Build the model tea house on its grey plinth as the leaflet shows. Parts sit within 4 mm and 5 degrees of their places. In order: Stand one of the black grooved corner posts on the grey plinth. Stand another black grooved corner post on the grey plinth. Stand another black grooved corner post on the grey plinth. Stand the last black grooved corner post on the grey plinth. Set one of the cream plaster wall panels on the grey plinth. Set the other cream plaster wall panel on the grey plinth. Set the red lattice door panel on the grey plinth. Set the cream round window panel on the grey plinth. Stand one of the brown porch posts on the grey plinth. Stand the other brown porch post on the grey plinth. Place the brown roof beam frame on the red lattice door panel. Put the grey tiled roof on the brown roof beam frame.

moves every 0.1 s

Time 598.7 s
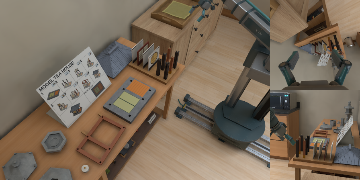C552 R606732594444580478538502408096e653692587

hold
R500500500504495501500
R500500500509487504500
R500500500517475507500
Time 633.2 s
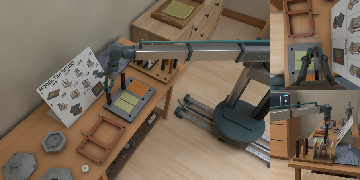C552 R462754449476590464417500556019e500704471

R500512500
R500508500
hold
hold
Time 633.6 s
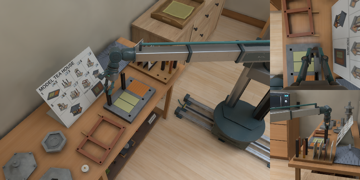C552 R462757449476590464417500556019e500707471

hold
R500501500500499500523
hold
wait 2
R500500500
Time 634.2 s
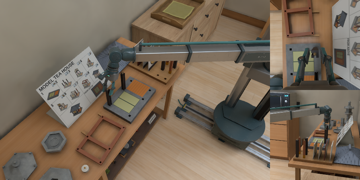C552 R462757449476590464417500555041e500707472

hold
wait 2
R500494500
R500487500
R500474501
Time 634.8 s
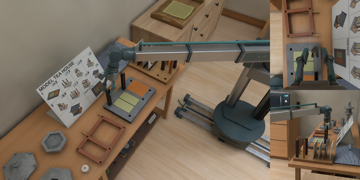C552 R462756449476590464417500555042e500706472

R502463502500501500500
R509458508500504500500
R519460516500507500500
R530469526500513500500
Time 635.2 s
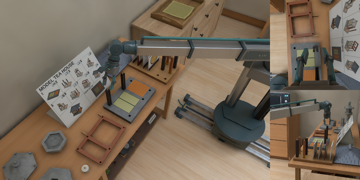C552 R464743451475590465419500558042e503695473

R538478533500518500500
R542487537500522500500
R543492538500524500500
R543496539500524500500
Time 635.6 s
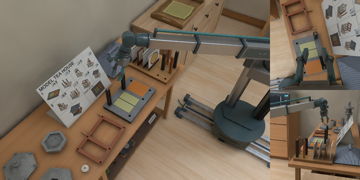C552 R477737462468590471434500575042e520690480

R544499539500524499500
R544500539500524499500
R544500538501525500500
R544500539501525500500
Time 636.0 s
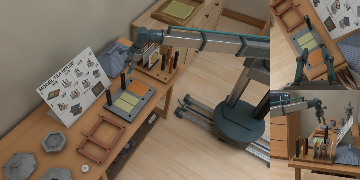C552 R492737475462590481457500590042e538690486

R544500539500525500500
R544500539500524500500
R544500539500524500500
R544500538500524500500
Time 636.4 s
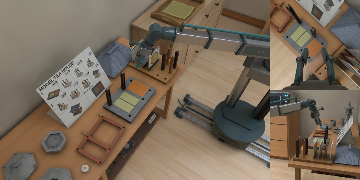C552 R506737487458590493484500599042e555690492

R544501539500524499500
R544501539500524499500
R544501539501524499500
R545500538501525500500
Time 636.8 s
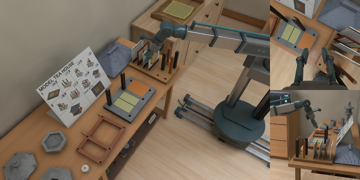C552 R521737500458591504511501599042e570691497

R545500539501525500500
R545502539500525500500
R544505539500524500500
R544511538500523499500
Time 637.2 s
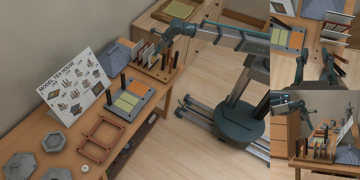C552 R536738512460590516539501592042e583691502

R543516537500521499500
R536526531500516499500
R527533524500511500500
R516538514
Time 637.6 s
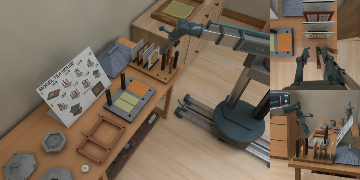C552 R549745523465591523556501583042e593698507

R508537506
R502531501
R500523500
R500514500
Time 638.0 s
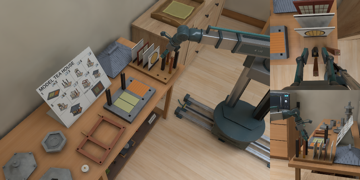C552 R551756525465591524558501581042e595707508

hold
hold
hold
R500500500500500500460
R500500500500500500460
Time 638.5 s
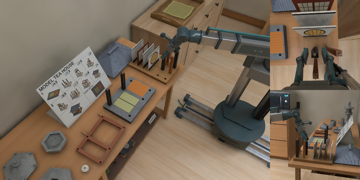C552 R551757525465591524558500581042e595708508

R500500500500500500460
R500500500500500500460
hold
hold
